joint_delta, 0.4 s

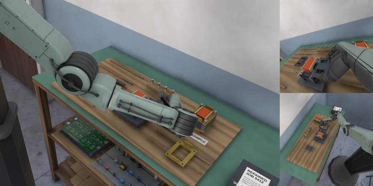R joints 106 41 35 59 -94 -44, 137 -558 98, 61 52 -60, 65 -76 0, 46, tips 19 12 149, 20 101 150, 8 54 76, -13 52 68. Torso joints 752. Base. Camera -632 -324 744, 79 -18 -59, -16 -98 9

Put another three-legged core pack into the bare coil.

R489465545518491529485t502530496i503470496m500500500r500500500
